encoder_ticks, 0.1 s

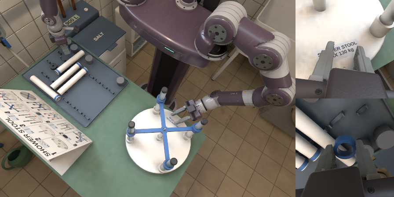R joints 49 44 63 61 0 15 -18, 282 -442 82, -3 3 -100, -51 -86 -1, 37. L joints 90 92 28 95 84 45 138, 216 237 48, 70 -47 -54, -55 -83 0, 36. Torso joints 934. Base. Camera 617 243 968, -39 -18 -90, -60 79 10
2602,2549,2760,2741,2044,2213,1848,37,3072,3096,2369,3125,3005,2556,3613,36,934,0,0,2048

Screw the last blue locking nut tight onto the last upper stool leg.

2534,2474,2746,2803,2029,2297,1713,0,3070,3107,2365,3112,3006,2557,3617,36,934,0,0,2048
